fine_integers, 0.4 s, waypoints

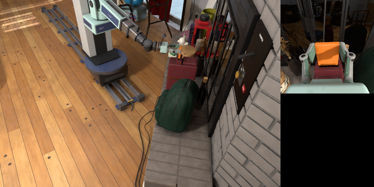R 762 240 431, 72 69 0, 69 -72 0, 59. Base. Camera 1670 -724 1214, -60 41 -69, 57 82 0
76190,23965,43095,-17761,-7127,-17682,5882,0,0,0

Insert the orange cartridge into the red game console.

76196,23979,41331,-17708,-7136,-17695,4899,54,-2,-2
